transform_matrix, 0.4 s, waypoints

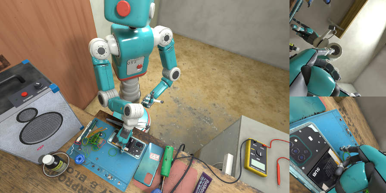R 399 -167 18, 0 0 -100, 63 -78 0, 58, tips 10 -16 78, 14 77 79, 4 28 70, -7 27 67, -13 25 40. L 274 2 93, 6 6 100, -71 71 0, 50, tips 10 8 79, 15 -81 77, 4 -25 69, -7 -26 70, -16 -51 72. Camera 601 -220 651, -50 29 -81, 41 91 7
right matrix: 0.779 0.627 -0.005 0.399 0.627 -0.779 -0.005 -0.167 -0.007 0.001 -1.000 0.018; gripper: 0.058; thumb: 0.010 -0.016 0.078; index: 0.014 0.077 0.079; middle: 0.004 0.028 0.070; ring: -0.007 0.027 0.067; little: -0.013 0.025 0.040
left matrix: 0.704 -0.707 0.064 0.274 0.704 0.707 0.064 0.002 -0.091 0.000 0.996 0.093; gripper: 0.050; thumb: 0.010 0.008 0.079; index: 0.015 -0.081 0.077; middle: 0.004 -0.025 0.069; ring: -0.007 -0.026 0.070; little: -0.016 -0.051 0.072

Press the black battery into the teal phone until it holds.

right matrix: 0.778 0.628 0.001 0.400 0.628 -0.778 -0.001 -0.166 0.000 0.001 -1.000 0.012; gripper: 0.059; index: 0.015 0.078 0.078; middle: 0.003 0.029 0.075; ring: -0.007 0.029 0.072
left matrix: 0.704 -0.707 0.064 0.274 0.704 0.707 0.063 0.002 -0.090 0.001 0.996 0.093; index: 0.015 -0.081 0.075; ring: -0.007 -0.025 0.070
